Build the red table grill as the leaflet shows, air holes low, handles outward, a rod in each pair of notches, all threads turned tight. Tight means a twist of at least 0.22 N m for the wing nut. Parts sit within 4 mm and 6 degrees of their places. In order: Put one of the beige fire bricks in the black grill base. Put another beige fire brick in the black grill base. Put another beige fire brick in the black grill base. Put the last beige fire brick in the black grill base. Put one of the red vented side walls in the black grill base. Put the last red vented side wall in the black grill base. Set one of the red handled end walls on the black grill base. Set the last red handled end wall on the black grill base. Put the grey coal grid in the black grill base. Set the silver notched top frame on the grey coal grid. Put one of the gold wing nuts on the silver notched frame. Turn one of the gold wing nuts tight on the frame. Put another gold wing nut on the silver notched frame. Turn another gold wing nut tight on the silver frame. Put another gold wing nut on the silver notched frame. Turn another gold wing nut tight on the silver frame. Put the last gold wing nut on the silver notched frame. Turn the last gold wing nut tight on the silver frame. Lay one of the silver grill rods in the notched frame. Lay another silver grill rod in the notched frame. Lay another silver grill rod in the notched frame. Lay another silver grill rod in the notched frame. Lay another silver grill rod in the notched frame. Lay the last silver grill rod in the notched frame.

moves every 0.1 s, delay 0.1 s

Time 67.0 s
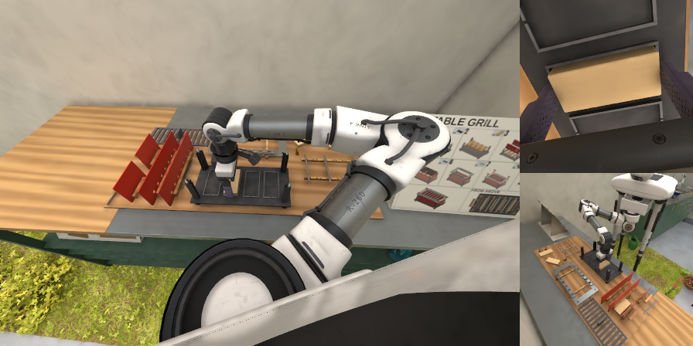C552 R478622333499600500495500400098e563552306 E484553

hold
hold
R500497500
R500490500
R504480502500500500460
R511470508500498500500
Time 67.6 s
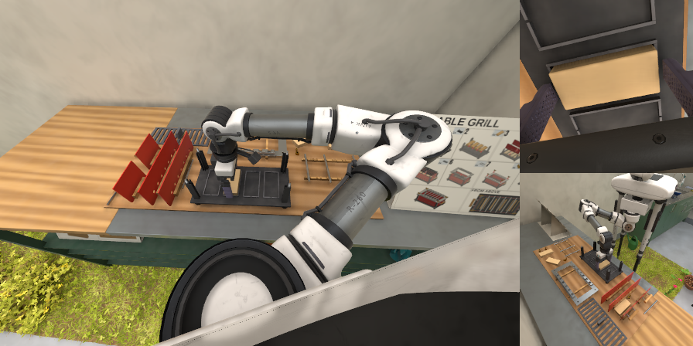C552 R478620333499600500495500400107e563551305 E484553

R519464517500495500500
R529465525500493500500
R536469531500492499500
R540473534500491499500
R542478536500490500500
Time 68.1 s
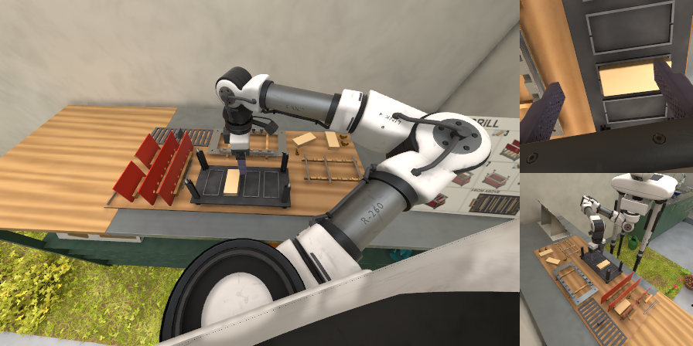C552 R490603343499600500505500400083e568548298 E484553

R543483537500489500500
R544487538500489499500
R544492539500489499500
R545498539501489499500
R544505539501489499500
